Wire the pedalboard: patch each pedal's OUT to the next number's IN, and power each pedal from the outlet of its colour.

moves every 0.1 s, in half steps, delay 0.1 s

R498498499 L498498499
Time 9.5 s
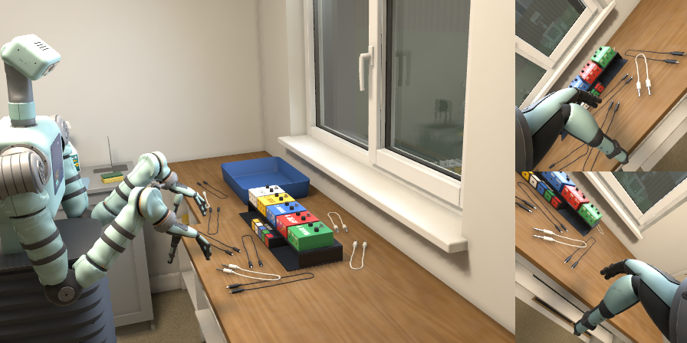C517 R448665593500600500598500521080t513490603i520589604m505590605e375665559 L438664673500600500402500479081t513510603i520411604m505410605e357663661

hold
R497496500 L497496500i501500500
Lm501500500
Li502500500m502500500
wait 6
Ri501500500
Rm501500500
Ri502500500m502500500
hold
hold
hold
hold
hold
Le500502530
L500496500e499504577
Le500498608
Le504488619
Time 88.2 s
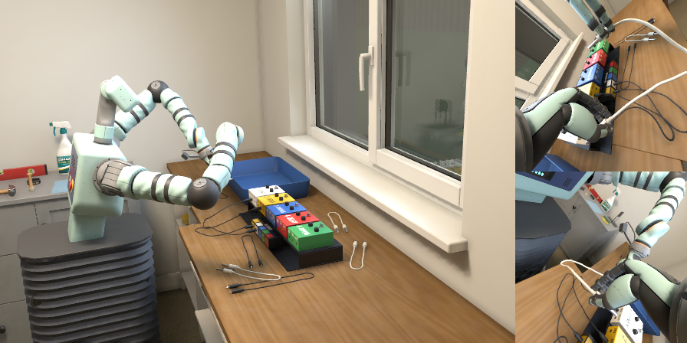C517 R462649710499600500454499589006t512528606i520545606m506549606e455632631 L459667749500600500416500554007t513472604i521455605m506451605e395583813

B508486477
hold
hold
hold
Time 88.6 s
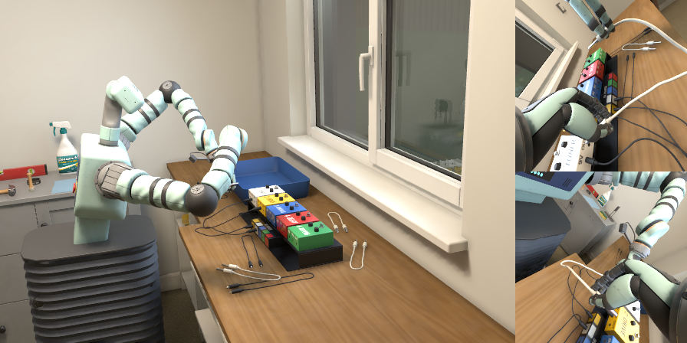C517 R465649701500600500459500591006t512528606i520545606m506549606e455632617 L465666739501600500419501559007t513472604i521455605m506451605e408583804

hold
hold
hold
hold
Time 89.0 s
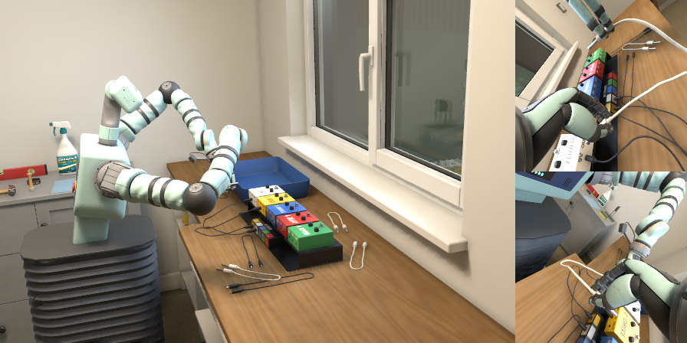C517 R465649701500600500459500591006t512528606i520545606m506549606e455632617 L465667739501600500419501559007t513472604i521455605m506451605e409583803

hold
L495490506500512500500
R498500503 L497484508500528500500
R506514515 L498478509500540500500
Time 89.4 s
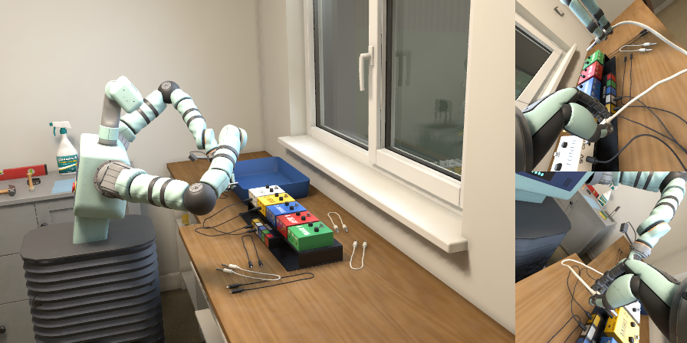C517 R465649701500600500459500591006t512528606i520545606m506549606e455632617 L464665740501600500423500564007t513472604i521455605m506451605e408583804

R512532530501502498500 L497474510500548500500
R519548547 L497472513500556500500
R523560558501502496500 L496470515500558500500
R524568561 L495470514500558500500
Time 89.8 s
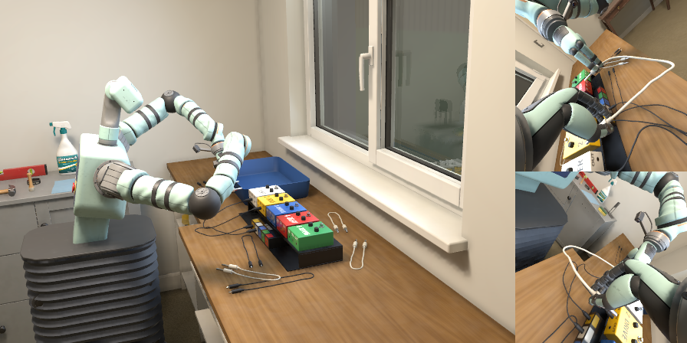C517 R469657709500600500460500592006t512528606i520545606m506549606e458637623 L464660742500600500452500588007t513472604i521455605m506451605e408594814

R524570561501502496500 L496470512500556500500
R520572559 L497470510500556500500
R517572556 L497470510499556502500e525538487
R514558554 L497472510499554502500e529544482
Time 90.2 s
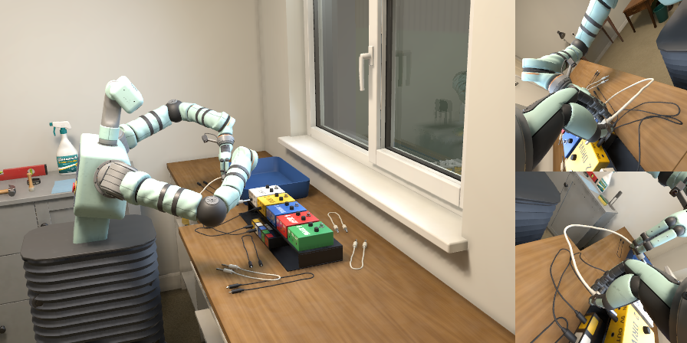C517 R474674722502600500461501592006t512528606i520545606m506549606e460648634 L464654745500600500493500600007t513472604i521455605m506451605e410604817

R511540554 L497474510500550500500e529544479
R508524549 L495478509501540498500e523532480
R506512545 L495486506503528500500e520524480
R505504539 L496492502502514501500e513516487
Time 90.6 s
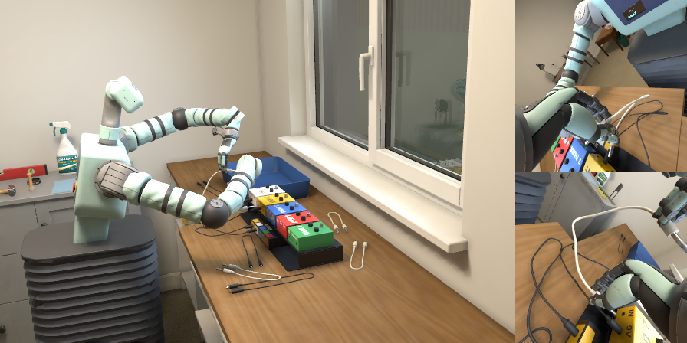C517 R477683733502600500461501592006t512528606i520545606m506549606e461654646 L464649747500600499527501596007t513472604i521455605m506451605e415612813

R504502534
R501500521 L497496500
hold
hold
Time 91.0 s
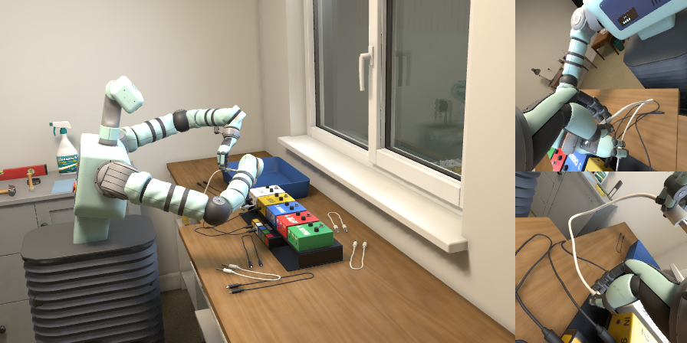C517 R478684739502600500461501592006t512528606i520545606m506549606e461655653 L464649747500600499530501595007t513472604i521455605m506451605e417613812

R498496499501502498500
hold
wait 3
R497498498 L497496498
R498498496 L498496496
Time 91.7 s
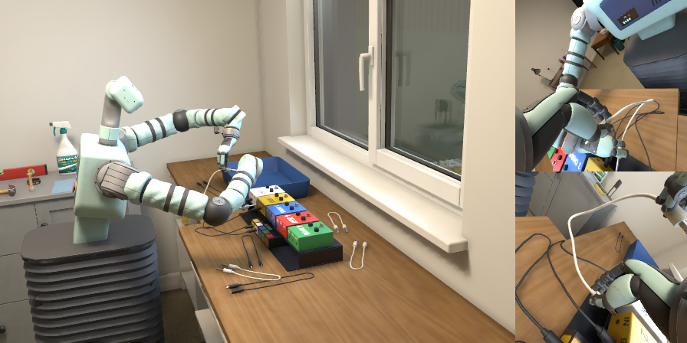C517 R478684739503600501462500592006t512528606i520545606m506549606e461655652 L464649747500600500530501595007t513472604i521455605m506451605e417613812

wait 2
L497498500
hold
R500496500501502498500
R504496501501508498500
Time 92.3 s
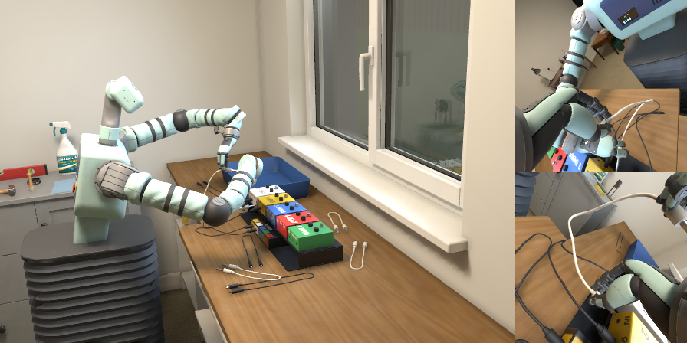C517 R478684739503600501462500592006t512528606i520545606m506549606e461655652 L464649747500600500530501595007t513472604i521455605m506451605e417613812

R509496502501510498500
R509496502
R509498502
R508498503
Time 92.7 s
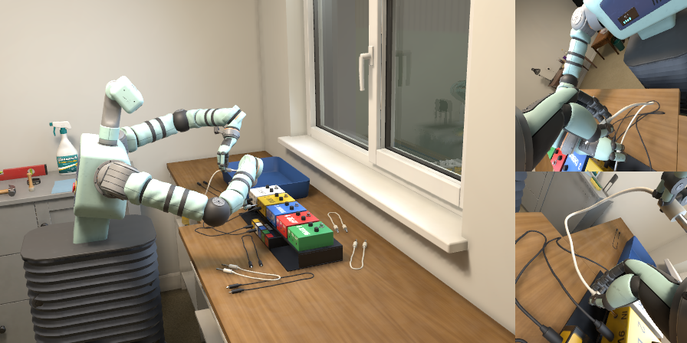C517 R480684739504600501467500594006t512528606i520545606m506549606e461655652 L464649747500600500530501595007t513472604i521455605m506451605e417613812

R505496504
R502496501
hold
hold
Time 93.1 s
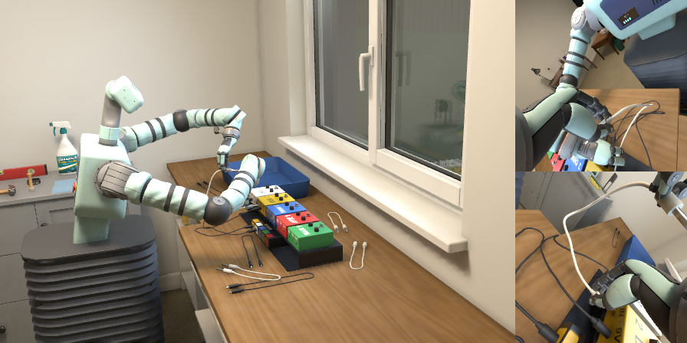C517 R482684740504600501467500594006t512528606i520545606m506549606e461655653 L464649747500600500530501595007t513472604i521455605m506451605e417613812

R508496503t503526490i498488495m499487494
R518498506
R522500507
R524500506
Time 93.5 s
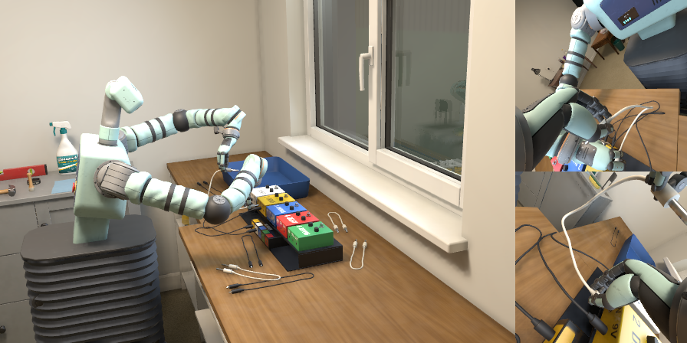C517 R484684741504600501467500594006t513528606i522545606m506549606e462654655 L464649747500600500530500595007t513472604i521455605m506451605e417613812

R528498506
R534498506
R525500504
hold
